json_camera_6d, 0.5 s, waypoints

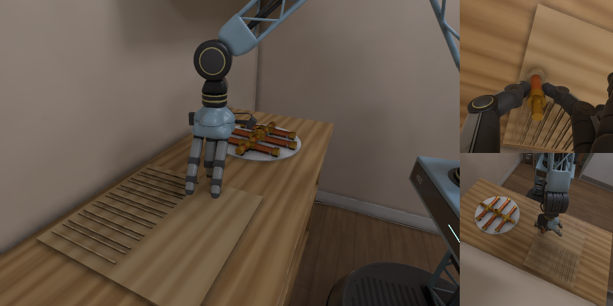R -39 43 681, -2 90 43, -20 42 -88, 16, tips 0 -21 175, 30 116 164, 0 18 177, -30 116 164. Base. Camera 437, 1 -88 -47
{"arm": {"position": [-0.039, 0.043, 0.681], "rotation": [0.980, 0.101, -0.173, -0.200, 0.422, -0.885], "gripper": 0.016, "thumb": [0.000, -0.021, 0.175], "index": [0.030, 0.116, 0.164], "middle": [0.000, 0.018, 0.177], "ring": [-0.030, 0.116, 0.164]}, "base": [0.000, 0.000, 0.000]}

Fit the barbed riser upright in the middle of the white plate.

{"arm": {"position": [-0.019, -0.025, 0.698], "rotation": [0.980, 0.102, -0.172, -0.200, 0.422, -0.885], "gripper": 0.001, "thumb": [0.000, -0.008, 0.171], "index": [0.030, 0.100, 0.174], "middle": [0.000, -0.002, 0.169], "ring": [-0.030, 0.101, 0.174]}, "base": [0.000, 0.000, 0.000]}
